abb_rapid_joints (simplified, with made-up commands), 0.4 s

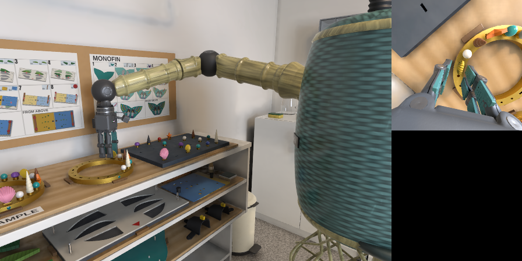R joints 105 36 66 87 104 76 -139, 845 -182 877, 0 1 -100, -11 99 1, 33. Torso joints 567. Base. Camera 332 661 1162, 19 -96 -21, -98 -20 0
MoveAbsJ [105.4,36.0,65.9,87.2,103.7,75.8,-139.2], v10, fine, tool0;
g_MoveTo 33.2;
Set_torso [566.6];
Set_base [0.0,0.0,0.0];

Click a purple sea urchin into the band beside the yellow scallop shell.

MoveAbsJ [109.7,40.6,65.2,88.6,105.4,78.8,-131.6], v200, fine, tool0;
